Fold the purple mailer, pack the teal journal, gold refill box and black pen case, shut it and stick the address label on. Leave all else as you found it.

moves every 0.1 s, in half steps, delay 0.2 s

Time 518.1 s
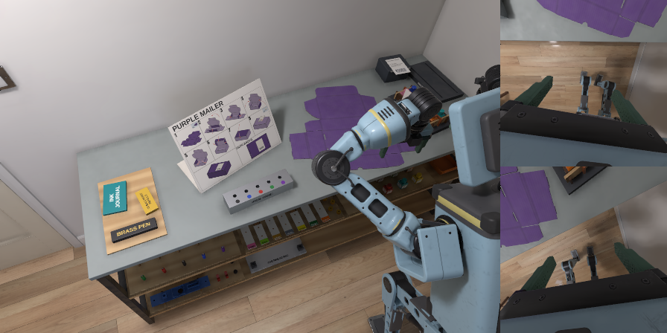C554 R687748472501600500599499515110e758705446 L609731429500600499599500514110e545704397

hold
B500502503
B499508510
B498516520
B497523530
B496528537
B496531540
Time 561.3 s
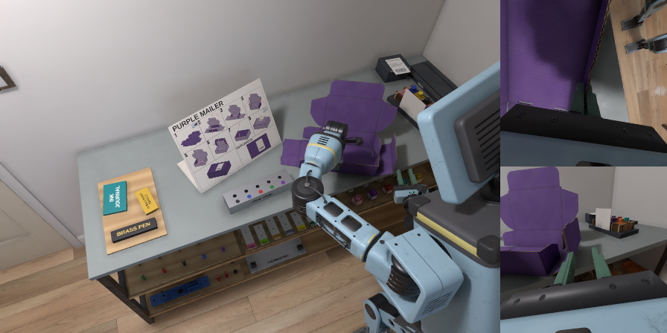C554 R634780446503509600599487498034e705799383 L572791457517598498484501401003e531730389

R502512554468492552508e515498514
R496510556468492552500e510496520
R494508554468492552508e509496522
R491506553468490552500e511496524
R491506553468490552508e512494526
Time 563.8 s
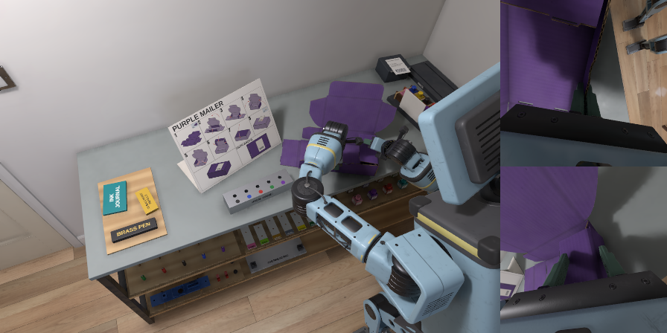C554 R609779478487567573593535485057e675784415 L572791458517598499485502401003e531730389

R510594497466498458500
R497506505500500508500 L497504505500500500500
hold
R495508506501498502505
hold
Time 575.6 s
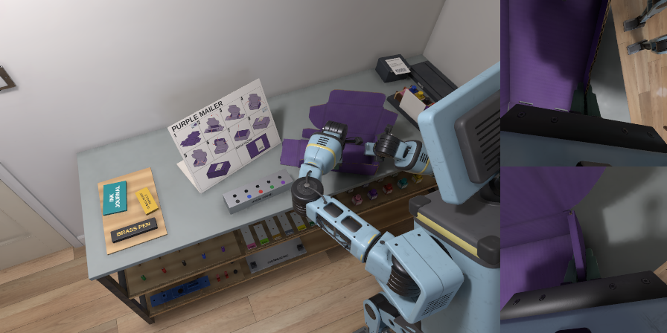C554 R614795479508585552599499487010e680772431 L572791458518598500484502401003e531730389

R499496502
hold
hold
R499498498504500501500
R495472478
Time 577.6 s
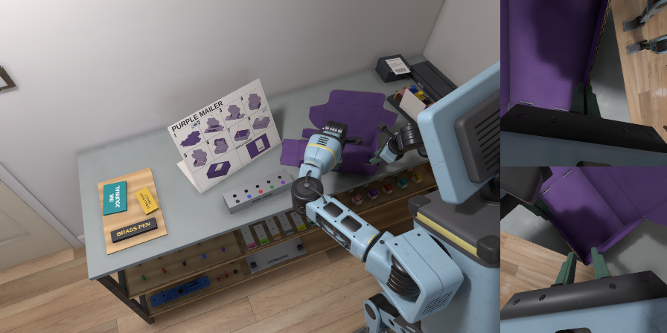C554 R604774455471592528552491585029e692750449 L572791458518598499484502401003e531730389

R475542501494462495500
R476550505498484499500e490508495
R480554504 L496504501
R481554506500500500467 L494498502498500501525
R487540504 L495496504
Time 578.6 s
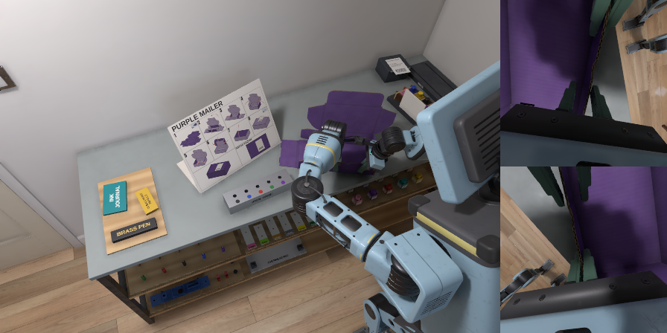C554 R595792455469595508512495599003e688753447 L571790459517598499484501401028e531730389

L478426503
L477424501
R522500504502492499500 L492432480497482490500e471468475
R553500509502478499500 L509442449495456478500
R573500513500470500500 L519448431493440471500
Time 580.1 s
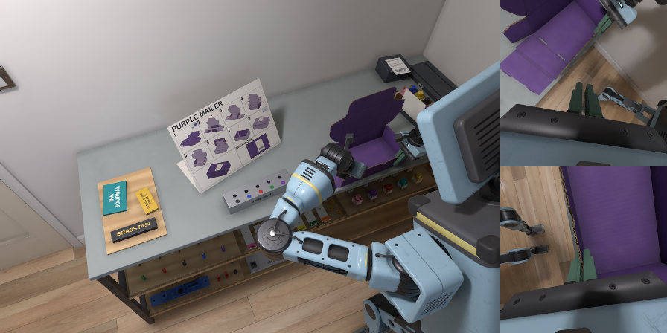C554 R633792463469595491457495590003e723749447 L581756425551580532577475441007e505723349

R519508509 L550568506492440469500
R502508501 L545570511492440469500
L544572514494438468500
L545572516495436470500
L544572514495436470500
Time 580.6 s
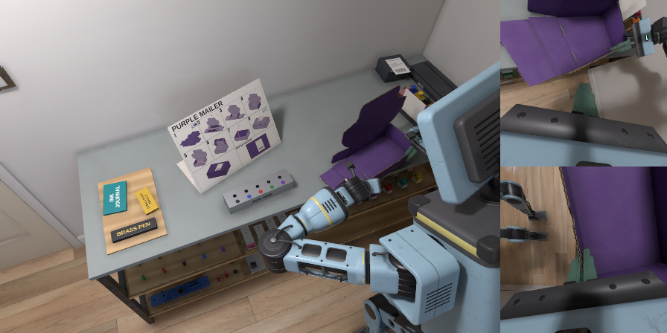C554 R643792466471594486443495582003e730747446 L595773424546569556586449491000e507739348

L533554511497452478500
L512526505499476490500
hold
R500508500
hold
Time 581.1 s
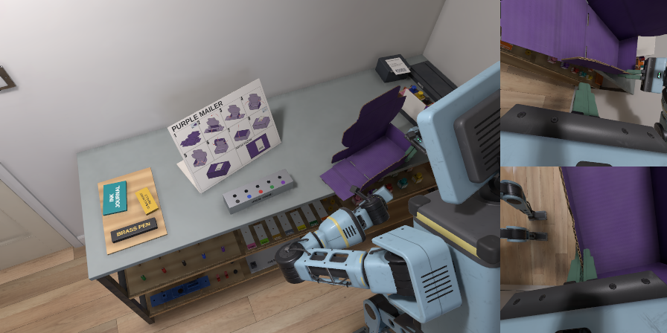C554 R643792466471594486443495582003e730747446 L604787427532562572568432528000e521764350

hold
L501502502
L501502504
L501502502
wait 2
L497500505500502500500
R500510500 L482502522500506500500
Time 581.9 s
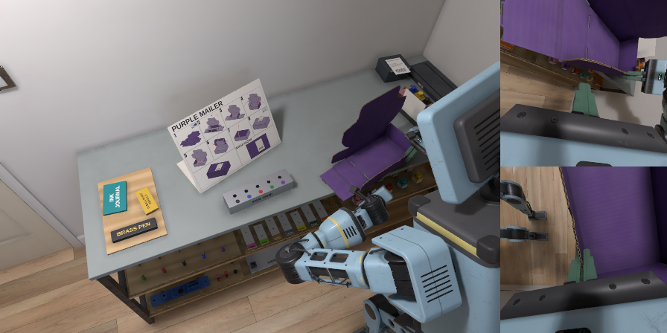C554 R643792466471594486443495582003e730747446 L604788427531562572568433529000e521764350

R500512500 L464504540500510500500
L458506546500512500500
L459506550500512500500
L470502557500516500500
L483498566500518500500
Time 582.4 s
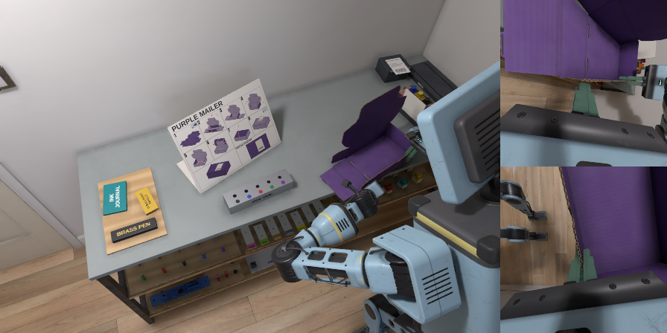C554 R643792466471594486443495582003e730747446 L598789434536562570570433524000e517759350

L505496570500520500500e506466559
Re502496501 L523498566498520501500
L537500553498520501500
L548502540499520502500
L553504521497520503500
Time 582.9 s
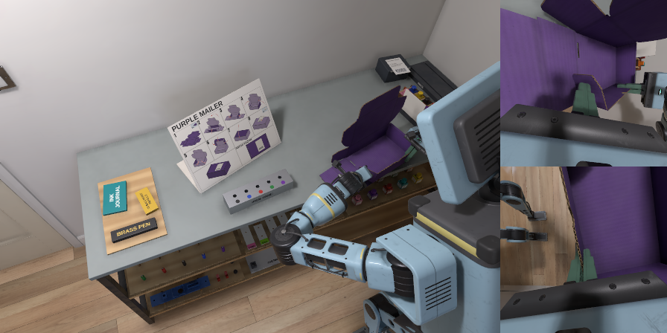C554 R643792467470594486444495583003e730746446 L596789450547562562573433512000e517750361

L553504509497518503500
L547506498499518502500
L540506494499516502500
L524504495
L503500497500502500500
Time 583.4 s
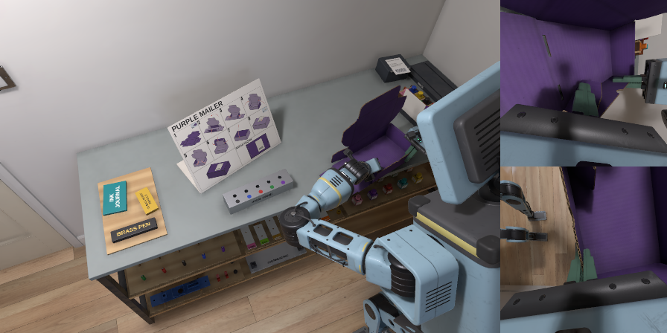C554 R643792467470594486444495583003e730746446 L609789456556565552575434500000e524748374

L463496488501496498500e473488473
L428490478501490498500
L411488475503488497500
L409492484503488497500
L408494501503488497500
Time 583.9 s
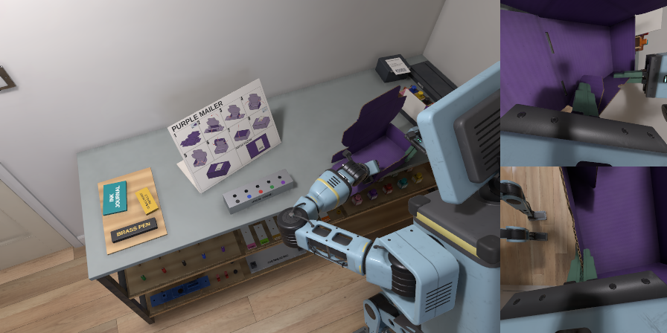C554 R643792466470594486443495582003e730746446 L604789452556564552575434500000e520746369

L409498518501488498500
L411500531501488498500e483478478
L414500541503488497500
L413502544503488497500
L417504544501490498500
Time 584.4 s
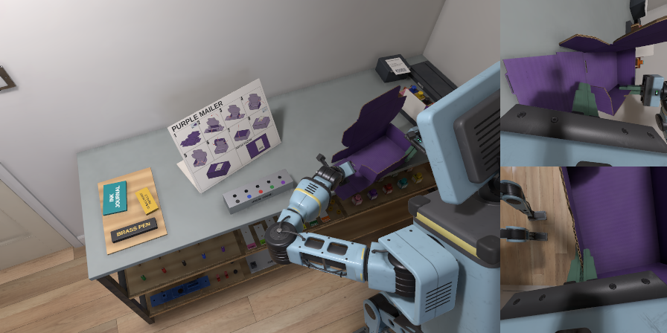C554 R643792466470594486444495582003e731746446 L580787453552561559573432506000e511742357

L434502558502494499500
L459502571
L491502566500498500500
L519502549
L540500529e518494536
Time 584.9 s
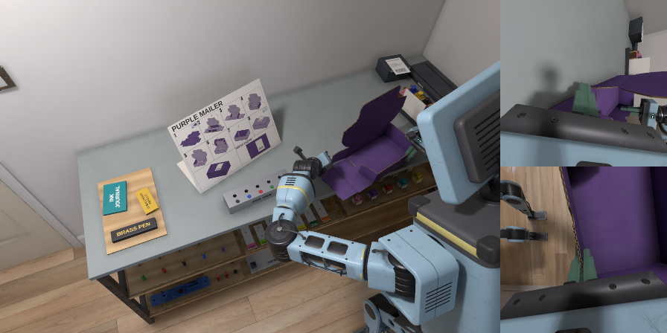C554 R643792466470594486444495582003e731746446 L561788468549559564571431510000e513742360

L552500511
L547502483500496500500
L540506459500492500500
L549508443500492500500
L568508443498492501500
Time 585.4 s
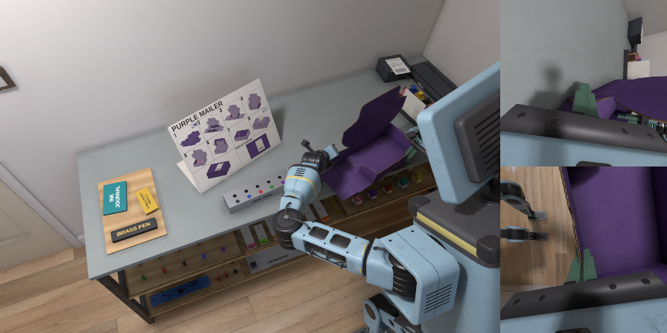C554 R643792466470594486444495582003e730746446 L571788473548559565571431511000e517742367

L575506466498488501500
L574504494500482500500
L562504519502482499500
L552504534499484498500
L540502548500488500500
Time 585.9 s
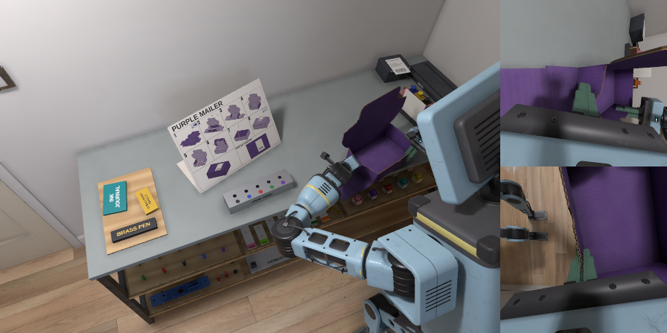C554 R643792466470594486443495582003e731746446 L588789463540560570570431519000e518749365

L527502554500492500500e541508546
L513502555500494500500e531496541
L504502547
L500502527
L495498506
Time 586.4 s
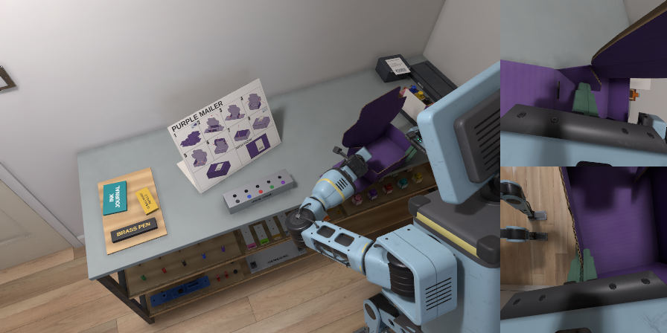C554 R643792466470594486443495582003e731746446 L597790475532560573567431527000e530755376

L481496464
L466494429
L458492419506492498500
L464490423511484495500
L468490430519472492500e484546413
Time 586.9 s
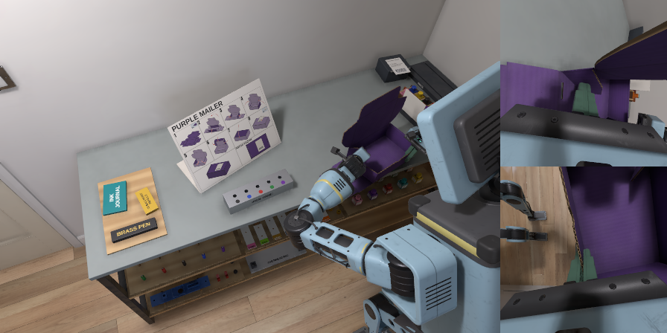C554 R643792467470594486443495582003e731746446 L593789470532560574567431527000e526755371

L469486439526460490510e505564413
L471486440529454487507e524574413
L473488439529454487517
L476490436530454489500
L484498434530454489523
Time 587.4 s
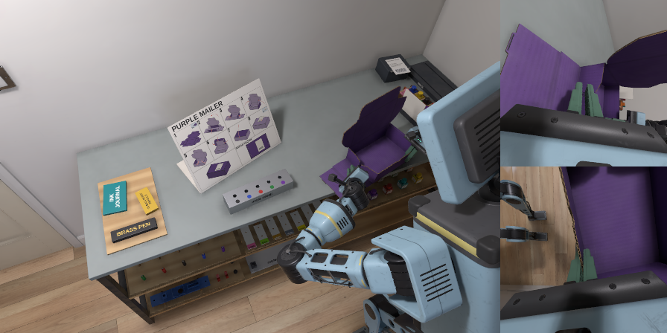C554 R643792466470594486443495582003e731746446 L584785452513543589553421530004e523768348

L493506435530454489500e576572428
L501514437530452489513e585566436
L508522439530452489500e596558443
L511532442528456489500e596548452
L511552455524464490500e579536465
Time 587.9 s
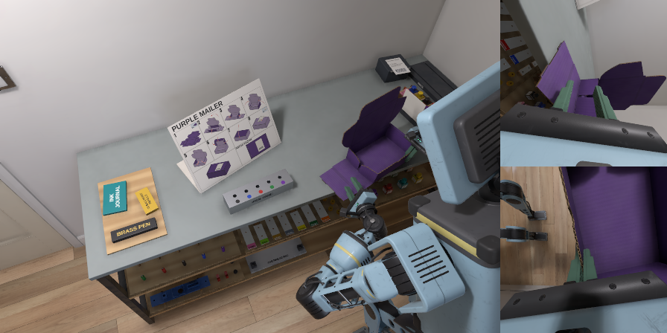C554 R643792466471595486443495582003e731746446 L581785434476518595532409525044e540786328

L508564470517474493500e559524480
L504544486510486497500e533512492
L501516498504494499500e513504500
hold
hold
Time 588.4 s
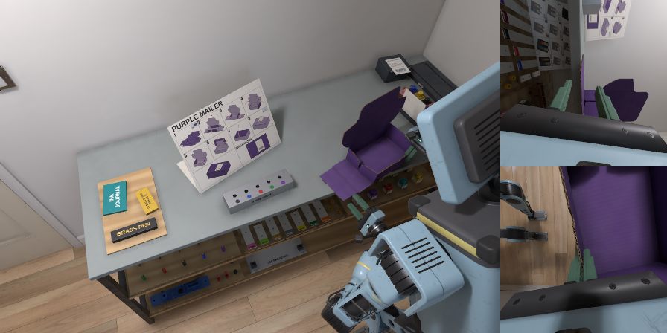C554 R643792466471595486443495582003e730746446 L583797423451503587520403515044e557795320

L485504534498502501500
L473504561501502502460
L479494548501502502460
L495486518500502500464
L501478502
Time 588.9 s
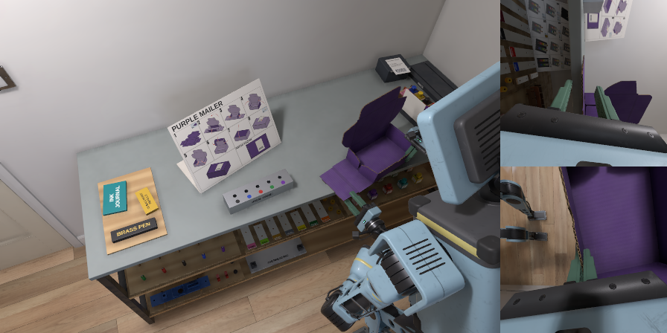C554 R643792466470595486443495582003e731746446 L580797430450502587520403514036e557795324

L502476501497500503500e496498507
L506466505484500522500e495498518
L511452509473500540500e501500529
L519446513467500550500e508502539
L524448516466500552500e514502546
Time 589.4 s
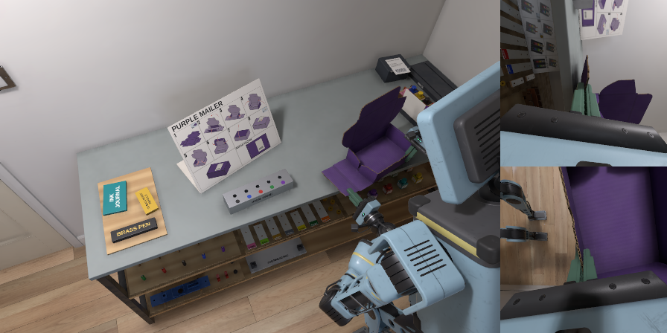C554 R643792466471595486443495582003e731746446 L580791432451504587526405519002e556794327

L529452518467500550500e520500552
L532456522467500550500e524500557
L535462525466500552500e529498560
L535466525466500552500e530496562
L537472526465500550500e531492561
